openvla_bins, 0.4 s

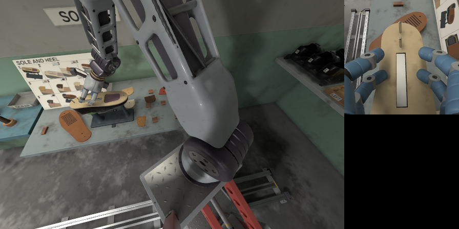R -425 -89 574, -69 51 52, -20 -82 54, 47, tips 18 -32 147, 18 32 147, -18 31 146, -18 -30 146. Base. Camera 644, 0 -56 -83

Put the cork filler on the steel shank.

137 112 107 128 128 128 95 128 128 128 128 128 128 128 130 128 128 126 128 128 128 128
